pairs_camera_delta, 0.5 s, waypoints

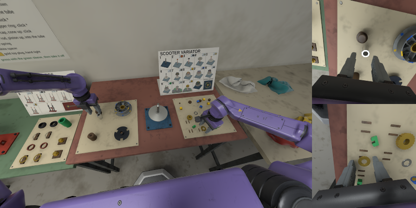R 286 137 630, 0 61 79, -41 -72 56, 44. L -357 42 626, 0 63 78, 99 -10 9, 40. Base. Head -9 53. Camera 604, 0 -61 -80

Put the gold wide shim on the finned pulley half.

R: position x=+0 y=+6 z=+8 rotation rx=+0.0 ry=+0.7 rz=+1.0
